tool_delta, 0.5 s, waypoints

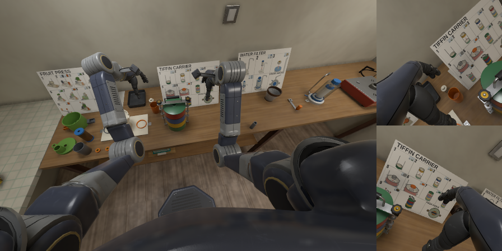R 87 429 485, -12 98 13, -5 -13 99, 96, tips 15 -9 124, 23 102 125, 7 103 125, -10 40 66, -22 39 60. L -235 439 504, 14 99 4, -12 6 -99, 95, tips 15 8 124, 24 -101 125, 6 -103 125, -10 -40 66, -21 -39 60. Base. Camera 745, 0 84 54, 100 0 0

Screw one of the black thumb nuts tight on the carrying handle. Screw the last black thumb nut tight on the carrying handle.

R390477472484484485500t500497500i500504499m500503500r500500499l500500499 L423574475514485485501t499505499i500495499m500498499r500500500l500500499 B500500500
